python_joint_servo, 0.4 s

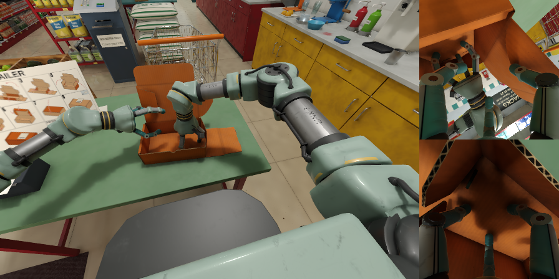R joints 89 14 -106 82 -114 87 134, 532 -36 18, 0 1 -100, 3 100 1, 74, tips 0 -45 147, 38 23 147, -39 23 147. L joints 67 45 -74 95 -75 38 34, 585 69 136, 31 -86 -40, 94 34 0, 86, tips 0 49 146, 46 -26 146, -45 -26 146. Torso joints 319. Base. Camera 97 -18 549, 62 -16 -77, -25 -97 0
right.servo_j([1.560, 0.241, -1.849, 1.429, -1.984, 1.523, 2.341])
right.gripper.move(0.074)
right.move_thumb(0.000, -0.045, 0.147)
right.move_index(0.038, 0.023, 0.147)
right.move_middle(-0.039, 0.023, 0.147)
left.servo_j([1.164, 0.786, -1.294, 1.650, -1.311, 0.660, 0.598])
left.gripper.move(0.086)
left.move_thumb(0.000, 0.049, 0.146)
left.move_index(0.046, -0.026, 0.146)
left.move_middle(-0.045, -0.026, 0.146)
torso.move(0.319)
base.move(0.000, 0.000, 0.000)

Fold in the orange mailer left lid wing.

right.servo_j([1.546, 0.232, -1.862, 1.418, -1.996, 1.516, 2.345])
right.gripper.move(0.077)
right.move_index(0.040, 0.025, 0.148)
right.move_middle(-0.041, 0.025, 0.148)
left.servo_j([1.163, 0.772, -1.291, 1.627, -1.303, 0.671, 0.579])
left.gripper.move(0.091)
left.move_thumb(0.000, 0.056, 0.147)
